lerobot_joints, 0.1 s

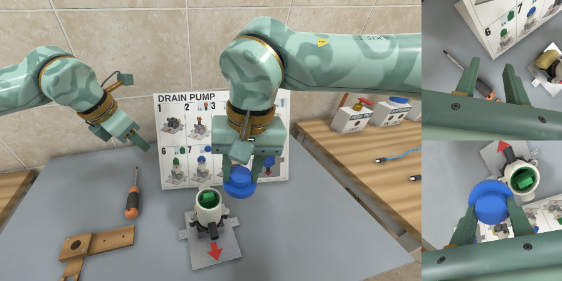R joints 122 16 -92 103 -105 108 -133, 430 -15 217, 0 -1 -100, -9 100 0, 43. L joints 110 63 -87 117 -116 88 -5, 521 238 196, 34 -24 -91, -57 -82 1, 35. Torso joints 242. Base. Head 8 39. Camera 193 11 488, 77 10 -63, 13 -99 0
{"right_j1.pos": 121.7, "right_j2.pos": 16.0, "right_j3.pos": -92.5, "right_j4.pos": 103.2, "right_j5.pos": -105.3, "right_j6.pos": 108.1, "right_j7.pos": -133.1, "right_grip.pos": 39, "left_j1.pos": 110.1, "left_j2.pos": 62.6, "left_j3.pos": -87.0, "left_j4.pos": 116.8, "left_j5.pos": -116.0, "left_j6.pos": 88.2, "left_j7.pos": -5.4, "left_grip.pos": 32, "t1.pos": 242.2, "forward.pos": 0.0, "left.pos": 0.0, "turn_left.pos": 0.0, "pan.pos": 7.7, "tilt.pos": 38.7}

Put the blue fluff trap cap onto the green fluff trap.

{"right_j1.pos": 122.3, "right_j2.pos": 8.3, "right_j3.pos": -92.0, "right_j4.pos": 97.1, "right_j5.pos": -104.3, "right_j6.pos": 107.8, "right_j7.pos": -136.8, "right_grip.pos": 30, "left_j1.pos": 110.1, "left_j2.pos": 62.6, "left_j3.pos": -87.0, "left_j4.pos": 116.8, "left_j5.pos": -116.0, "left_j6.pos": 88.2, "left_j7.pos": -5.4, "left_grip.pos": 32, "t1.pos": 242.1, "forward.pos": 0.0, "left.pos": 0.0, "turn_left.pos": 0.0, "pan.pos": 7.6, "tilt.pos": 38.7}
